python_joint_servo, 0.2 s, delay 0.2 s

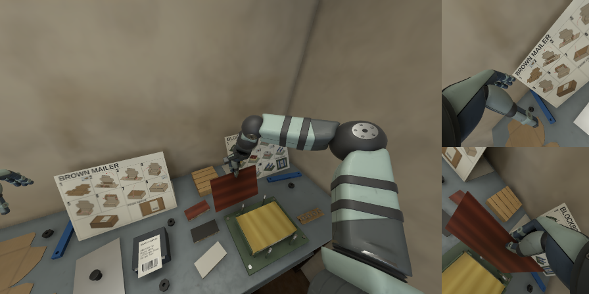R joints 129 43 55 100 67 -12 -37, 507 -249 250, -32 -1 -95, 95 3 -32, 0, tips 13 33 104, 21 42 106, 5 43 105, -8 36 47. L joints 146 48 35 77 52 -20 -59, 582 404 358, 0 0 -100, -100 0 0, 81, tips 13 10 103, 18 -89 104, 3 -89 105, -11 -90 102. Torso joints 821. Base. Head -22 37. Camera 136 -33 718, 74 -30 -60, -38 -93 0
right.servo_j([2.257, 0.747, 0.960, 1.740, 1.165, -0.207, -0.646])
right.gripper.move(0.000)
right.move_thumb(0.013, 0.033, 0.104)
right.move_index(0.021, 0.042, 0.106)
right.move_middle(0.005, 0.043, 0.105)
right.move_ring(-0.008, 0.036, 0.047)
left.servo_j([2.540, 0.836, 0.619, 1.353, 0.911, -0.353, -1.038])
left.gripper.move(0.081)
left.move_thumb(0.013, 0.010, 0.103)
left.move_index(0.018, -0.089, 0.104)
left.move_middle(0.003, -0.089, 0.105)
left.move_ring(-0.011, -0.090, 0.102)
torso.move(0.821)
base.move(0.000, 0.000, 0.000)
head.move(-0.388, 0.646)

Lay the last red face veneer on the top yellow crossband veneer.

right.servo_j([2.487, 0.897, 0.762, 1.981, 1.227, -0.348, -0.637])
right.move_thumb(0.015, 0.048, 0.098)
right.move_index(0.018, 0.033, 0.102)
right.move_middle(0.005, 0.038, 0.102)
right.move_ring(-0.008, 0.037, 0.046)
